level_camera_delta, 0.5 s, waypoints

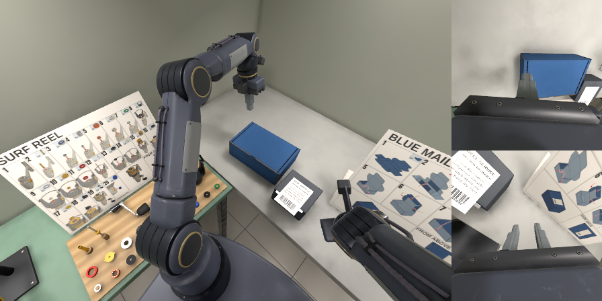R 314 531 163, 40 86 32, 91 -42 -3, 30. L 96 500 608, 15 98 -14, 71 -21 -67, 0. Base. Head 33 52. Camera 668, 0 79 61, 100 0 0

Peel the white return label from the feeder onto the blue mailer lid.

R500500500500500500500 B439489585
